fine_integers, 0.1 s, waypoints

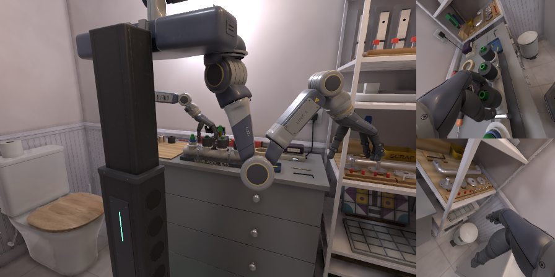R 209 -565 188, 0 1 -100, 50 -87 -1, 96, tips 15 -12 123, 21 106 124, 4 106 125, -13 107 122, -28 104 102. L 426 48 120, 0 1 -100, -43 90 0, 58, tips 15 -10 125, 24 -83 126, 7 -83 126, -10 -40 66, -21 -39 59. Base. Camera -524 -485 388, 85 47 -24, 48 -88 -1
20906,-56543,18813,-30266,-8117,-12,9600,1495,-1204,12306,2110,10564,12424,395,10633,12532,-1254,10668,12163,-2815,10436,10223,42578,4753,11970,-6958,30606,75,5791,1542,-1027,12453,2353,-8345,12569,688,-8291,12551,-973,-4024,6570,-2138,-3888,5907,0,0,0

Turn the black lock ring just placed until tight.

20890,-56507,18817,-30268,-8121,-13,9600,1492,-1201,12307,2112,10562,12425,393,10631,12533,-1256,10666,12164,-2816,10434,10224,42588,4751,12031,-9633,29885,108,5767,1456,-1030,12453,2350,-8348,12571,686,-8309,12554,-976,-4053,6486,-2104,-3862,5927,-24,18,1
